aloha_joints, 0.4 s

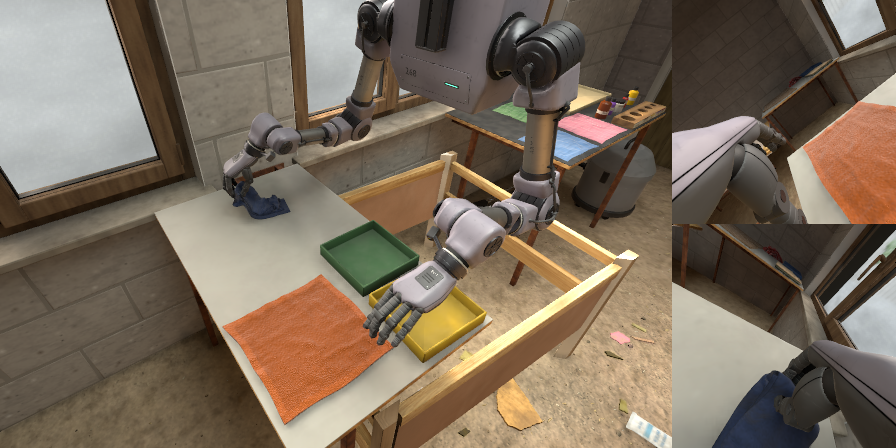R joints -7 18 112 1 -69 28, 444 -382 90, 2 0 -100, 94 -34 2, 5, tips 16 43 121, 22 63 126, 5 62 126, -12 57 123, -30 55 110. L joints -12 11 126 13 -58 0, 460 284 159, 31 -5 -95, -94 12 -31, 96, tips 15 12 123, 26 -105 124, 5 -106 125, -16 -106 122, -40 -102 103. Torso joints 469. Base. Camera 827 564 759, -49 -61 -63, -78 63 0
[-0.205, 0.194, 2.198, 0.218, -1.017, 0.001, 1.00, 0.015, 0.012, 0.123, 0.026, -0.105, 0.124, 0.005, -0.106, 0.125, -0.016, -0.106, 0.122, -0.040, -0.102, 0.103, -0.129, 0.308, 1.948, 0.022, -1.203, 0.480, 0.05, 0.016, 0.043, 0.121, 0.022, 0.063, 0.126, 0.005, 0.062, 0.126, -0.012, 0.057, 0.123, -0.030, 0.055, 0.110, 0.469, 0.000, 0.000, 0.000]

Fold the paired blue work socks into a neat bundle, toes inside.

[-0.205, 0.195, 2.198, 0.217, -1.016, 0.001, 1.00, 0.015, 0.012, 0.123, 0.026, -0.105, 0.124, 0.005, -0.106, 0.125, -0.016, -0.106, 0.122, -0.040, -0.102, 0.103, -0.460, 0.391, 2.130, -0.038, -0.886, 0.530, 0.00, 0.020, 0.072, 0.104, 0.020, 0.038, 0.115, 0.005, 0.048, 0.120, -0.012, 0.055, 0.121, -0.030, 0.055, 0.110, 0.469, 0.000, 0.000, 0.000]
